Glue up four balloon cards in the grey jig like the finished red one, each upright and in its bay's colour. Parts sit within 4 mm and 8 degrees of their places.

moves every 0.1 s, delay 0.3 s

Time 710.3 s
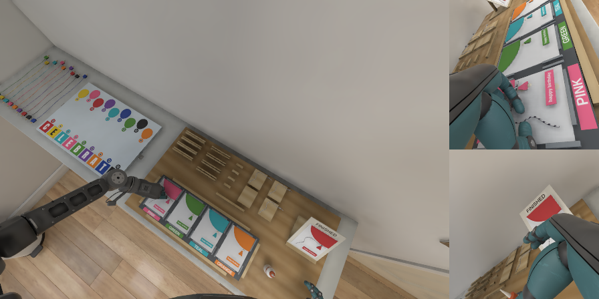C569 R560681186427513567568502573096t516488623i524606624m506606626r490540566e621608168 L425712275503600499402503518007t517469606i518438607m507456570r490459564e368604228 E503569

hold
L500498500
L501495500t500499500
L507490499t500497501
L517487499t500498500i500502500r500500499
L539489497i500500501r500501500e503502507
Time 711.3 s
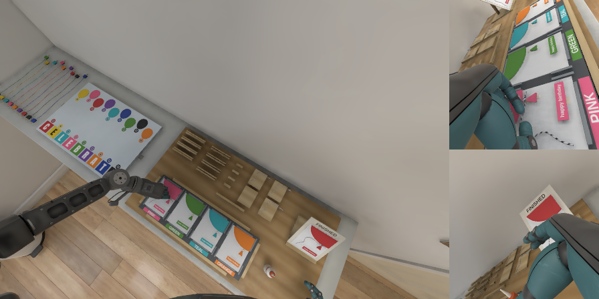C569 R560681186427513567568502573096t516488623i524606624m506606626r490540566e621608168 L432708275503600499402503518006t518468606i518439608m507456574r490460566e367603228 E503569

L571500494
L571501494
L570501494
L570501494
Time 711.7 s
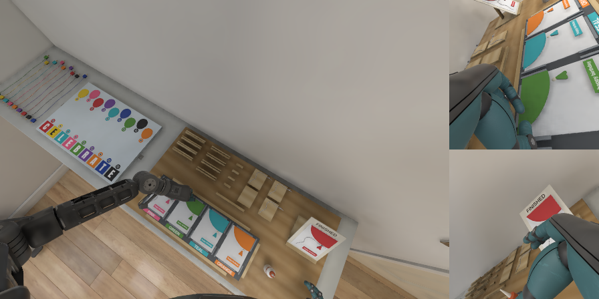C569 R560680186427513567568502573096t516488623i524606624m506606626r490540566e621608168 L460707272503600499402503518005t518467606i518438608m507456574r490460566e376612235 E503569

L570501493
L570501494
L570501494
L570501494
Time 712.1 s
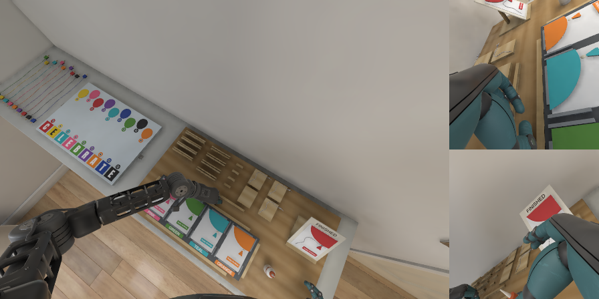C569 R560680186427513567568502573096t516488623i524606624m506606626r490540566e621608168 L489708269502600499402503518005t518467606i518438608m507456574r490460567e391624241 E503569

L570501494
L566500494
L561500494
L547501495
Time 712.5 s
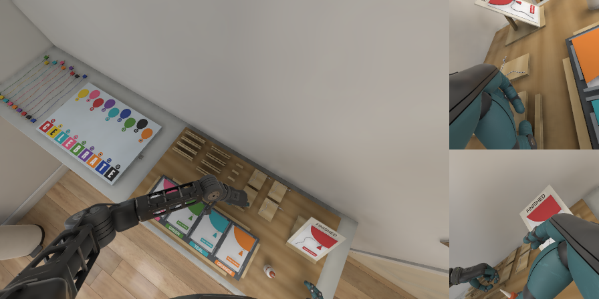C569 R560680186427513568568502573096t516488623i524606624m506606626r490540566e621608168 L518708266502600499402503518005t518467606i518438608m507456574r490460567e413634245 E503569

L532500497
L515500499
L505500500
hold
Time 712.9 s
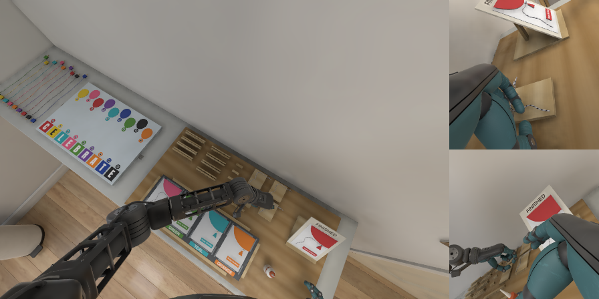C569 R560680186427513568568502573096t516488623i524606624m506606626r490540566e621608168 L542709264502600499402502518005t518467606i518438608m507456574r490460567e435637247 E503569

hold
hold
L504506501
L508512502
L507512501
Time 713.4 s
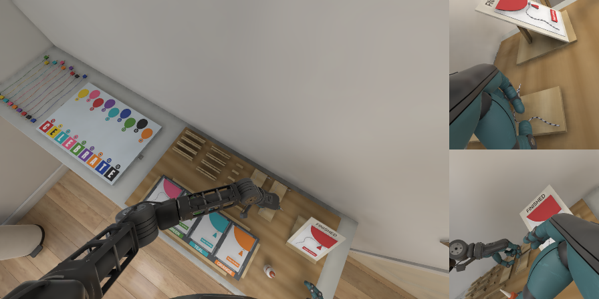C569 R560680186427513567568502573096t516488623i524606624m506606626r490540566e621608168 L546709263502600499402503518005t518467606i518438608m507456574r490460567e439637247 E503569

L503508500
L499505500
hold
Lt499501501
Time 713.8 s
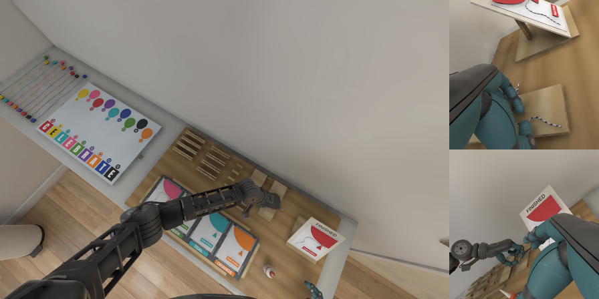C569 R560680186427513567568502573096t516488623i524606624m506606626r490540566e621608168 L549712264503600499402503518005t518467606i518438608m507456574r490460567e443637246 E503569

Li499500501
Lt499496501i500504501
L499502500
Li501505500
Lt500498500i500505500
Li500505500
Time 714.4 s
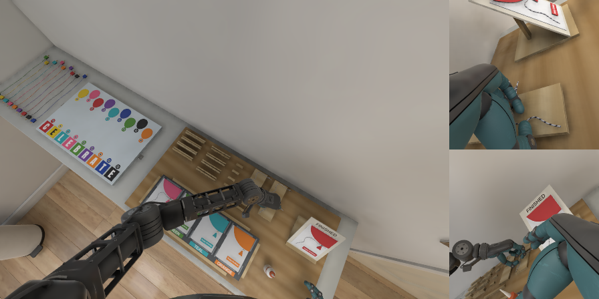C569 R560681186427513567568502573096t516488623i524606624m506606626r490540566e621608168 L549713264503600499402503518004t518467606i518439607m507456574r490460567e443637246 E503569

L499502500t500499500i500504500
Lt500498500i500504500
Lt500497500
Lt500496500
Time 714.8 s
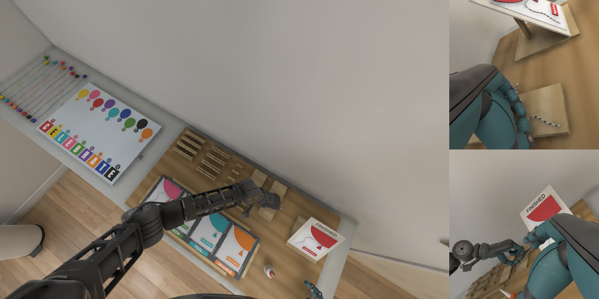C569 R560680186427513567568502573096t516488623i524606624m506606626r490540566e621608168 L549713264503600499402503518000t517463606i519446607m507456574r490460567e443637246 E503569

Lt500501500i500500501
Lt501499499i501502499r500500499
Lt501496498i501504498m500500497r500500497
Li501504498
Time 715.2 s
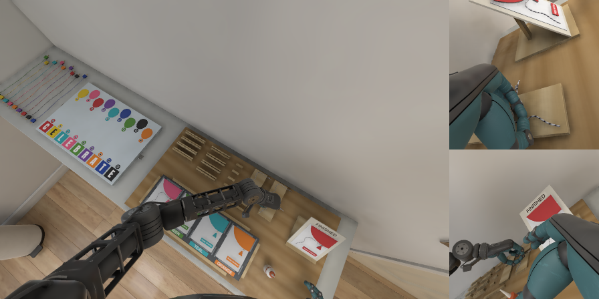C569 R560680186427513567568502573096t516488623i524606624m506606626r490540566e621608168 L549713264503600499402503518000t517461606i519448608m507456574r490460567e443637246 E503569

Lm500500497r500500497
Lm500500497r500500497
Lm500500497r500500497
Lm500500497r500500497
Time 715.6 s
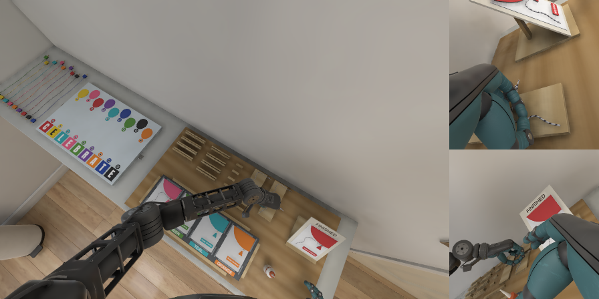C569 R560680186427513567568502573096t516488623i524606624m506606626r490540566e621608168 L549713264503600499402503518000t518461606i520448607m507456571r490460564e443637246 E503569

L498501499
L494493499m500500497r500499497
L486484499t500497499e480497505
L466482499t500498499i499502499r500499499
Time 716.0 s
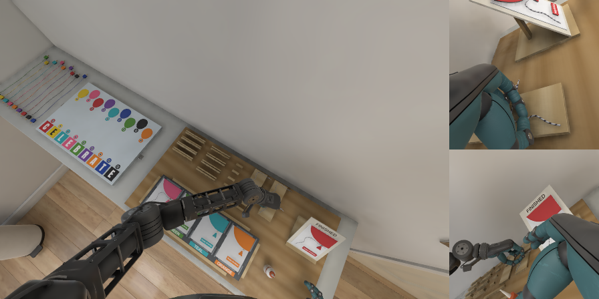C569 R560680186427513567568502573096t516488623i524606624m506606626r490540566e621608168 L549713264503600499402503518000t518461606i520448607m507456567r490460560e443637246 E503569

L447486497m500500501r500499501
L435494494i500502499
L434496495m500500502r500500502
L434498496
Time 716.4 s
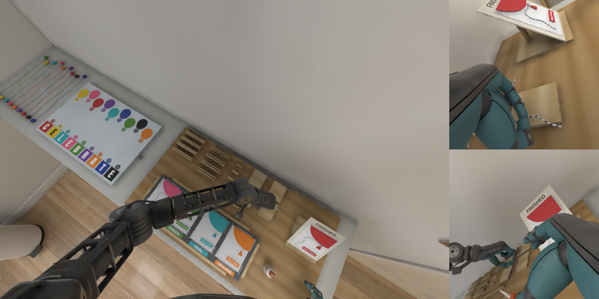C569 R560681186427513567568502573096t516488623i524606624m506606626r490540566e621608168 L540707264503600499402503518000t517461606i519449608m507456565r490459558e435637247 E503569

L434499496
L434499495
L435499495
L435499495
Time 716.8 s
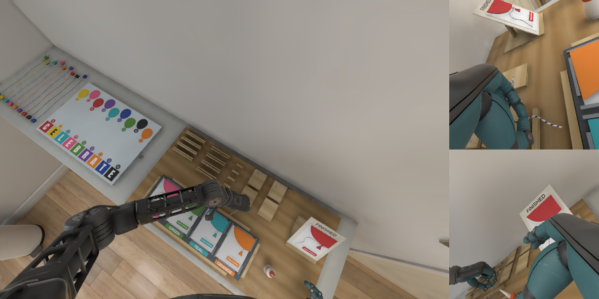C569 R560681186427513567568502573096t516488623i524606624m506606626r490540566e621608168 L509706262503600499402503518000t517461606i519449608m507456567r490458560e404631242 E503569

L435499496
L434499496
L435500496
L438502496
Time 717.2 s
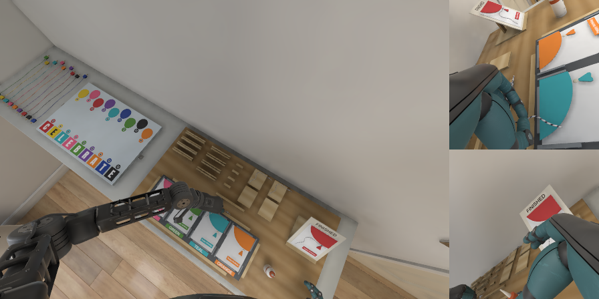C569 R560681186427513567568502573096t516488623i524606624m506606626r490540566e621608168 L486705260503600499402503518000t517461606i519449608m507456567r490458560e388623238 E503569

L445505496
L460510497
L476513498
L491510500500501500500
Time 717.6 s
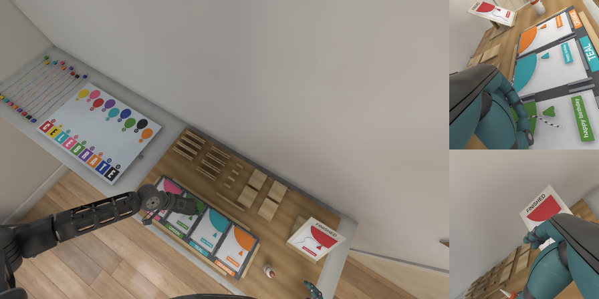C569 R560681186427513567568502573096t516488623i524606624m506606626r490540566e621608168 L460705259503600499402503518000t517461606i519449608m507456567r490458560e372609231 E503569

hold
L500501500
hold
hold
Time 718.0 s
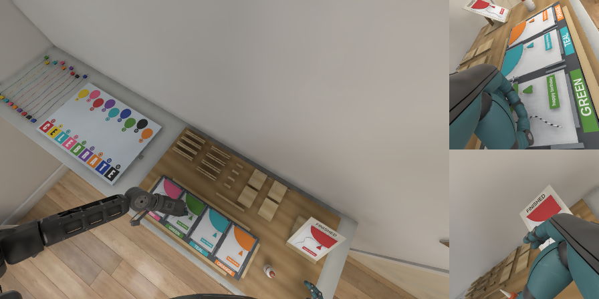C569 R560681186427513567568502573096t516488623i524606624m506606626r490540566e621608168 L451709258503600499402503519000t517461606i519449608m507456567r490458560e369605228 E503569

L501505500
L501509500
L501510499
L499507500
L500503500
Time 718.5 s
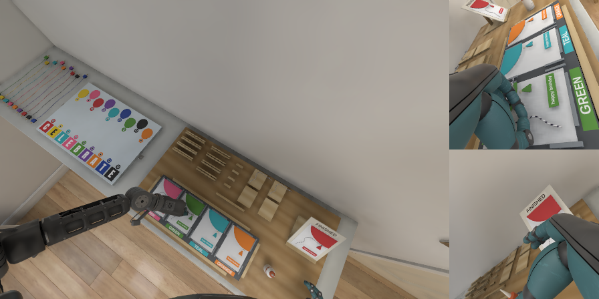C569 R560681186427513567568502573096t516488623i524606624m506606626r490540566e621608168 L451710258503600499402503519000t517461606i519449608m507456567r490458560e369606228 E503569

hold
hold
Lt500498499i500501499
Lt500499500i500500501
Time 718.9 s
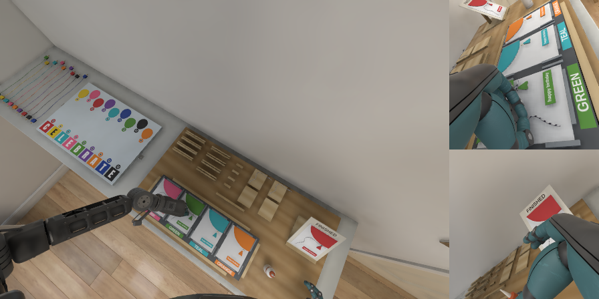C569 R560681186427513567568502573096t516488623i524606624m506606626r490540566e621608168 L451712258503600499402503519000t517461606i519449608m507456567r490458560e370607228 E503569

Lt500502500i500498500
Lt500505500i500496500
Lt500508500i499489500m500500502r500500502
Lt500508501i498489501m500501504r500501504
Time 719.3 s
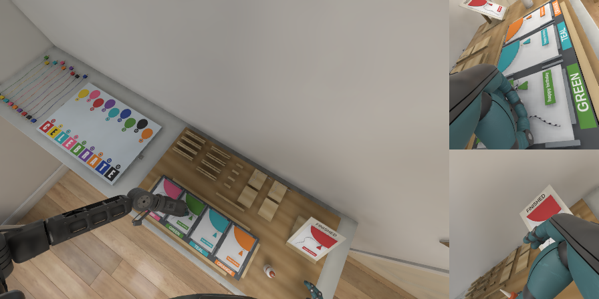C569 R560681186427513567568502573096t516488623i524606624m506606626r490540566e621608168 L451712258503600499402503519000t517461606i519448608m507456567r490458560e370607228 E503569

Lt500507502i498491501m500501505r500501504
Lt500505501i498495500m499500504r500501503
Lt500501500i500501500m499500503r500500502
Lt501497499i501504499m500500499r500500499
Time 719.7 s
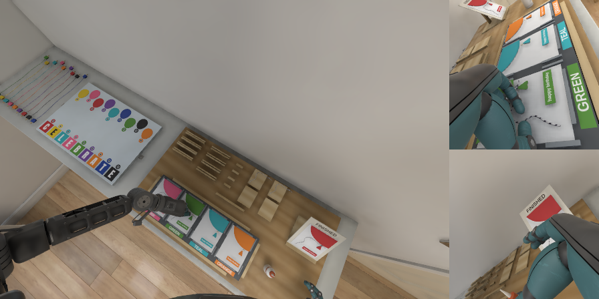C569 R560681186427513567568502573096t516488623i524606624m506606626r490540566e621608168 L452713258503600499402503519007t517469606i518437607m507457571r490459563e370607228 E503569

Lm500500497r500500497
Lt500498500
L500499500m500500498r500499498
L500497500i500501500m500499498r500499498
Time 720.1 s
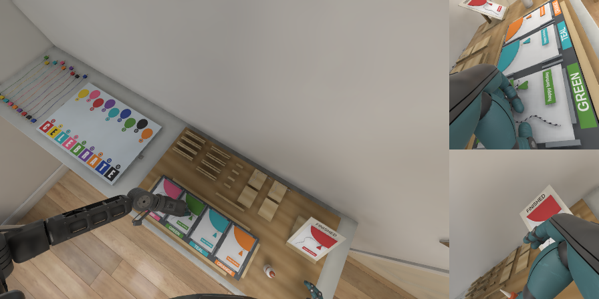C569 R560681186427513567568502573096t516488623i524606624m506606626r490540566e621608168 L451713258503600499402503519006t518468605i518439607m506457571r490460563e370607228 E503569

L503493502t500499500
L508489504t500500501i499499501m500500502r500501505
L521488510m500500503r500501505
L538491518
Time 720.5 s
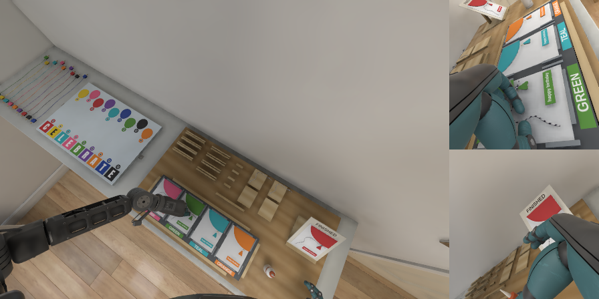C569 R560681186427513567568502573096t516488623i524606624m506606626r490540566e621608168 L451712258503600499402503519005t517467606i519440607m506456569r490459561e370607228 E503569

L553494524m500500502r500500501
L557497526m500500502e533527528
L556500526m500500502
L556501527m500500502
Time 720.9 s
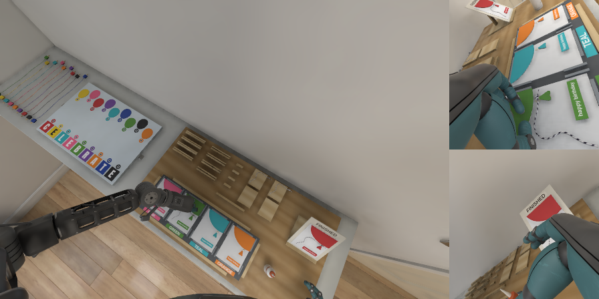C569 R560681186427513567568502573096t516488623i524606624m506606626r490540566e621608168 L462708263503600499402503519005t518467606i518438608m506456571r490460565e373610232 E503569

L556501526
L556501527
L556501527
L556501527
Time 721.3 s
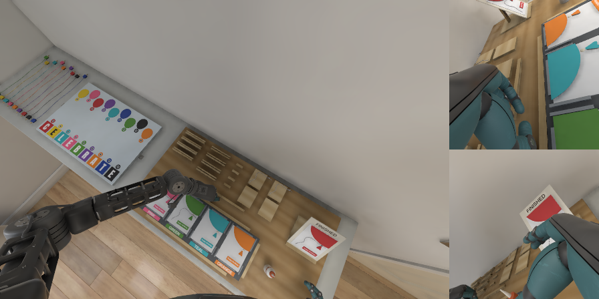C569 R560681186427513568568502573096t516488623i524606624m506606626r490540566e621608168 L488708275503600499402503519005t518467607i518438608m506457574r490460566e392623245 E503569

L556501526
L556501526500499500500
L555501526
L551501524
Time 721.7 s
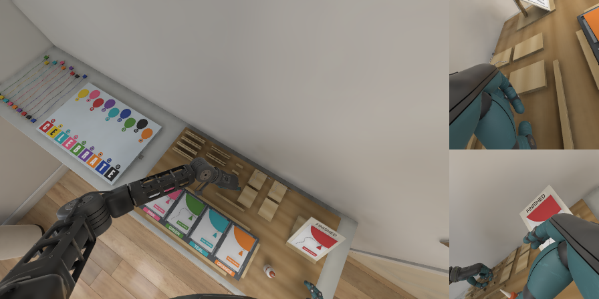C569 R560681186427513568568502573096t516488623i524606624m506606626r490540566e621608168 L511708286503600498402503519005t518467607i518438608m506457574r490460566e414629254 E503569

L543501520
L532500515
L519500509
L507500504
